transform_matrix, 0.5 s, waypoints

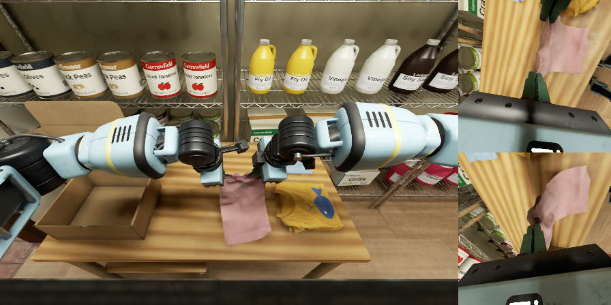R 448 -84 1026, 34 24 -91, -93 -5 -36, 2. L 442 24 1022, 36 -19 -91, -93 -4 -36, 4. Base. Head 0 44. Camera 105 0 1439, 72 0 -69, 0 -100 0
right matrix: 0.132 -0.931 0.339 0.448 -0.970 -0.051 0.238 -0.084 -0.204 -0.360 -0.910 1.026; gripper: 0.002
left matrix: -0.030 -0.931 0.364 0.442 -0.980 -0.044 -0.193 0.024 0.195 -0.363 -0.911 1.022; gripper: 0.004
base: 0.000 0.000 0.000
head: 0.001 0.768

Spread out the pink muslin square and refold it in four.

right matrix: 0.124 -0.898 0.422 0.474 -0.972 -0.024 0.236 -0.084 -0.202 -0.439 -0.876 0.998; gripper: 0.000
left matrix: -0.066 -0.900 0.430 0.470 -0.979 -0.024 -0.201 0.024 0.191 -0.434 -0.880 0.994; gripper: 0.000
head: 0.001 0.767
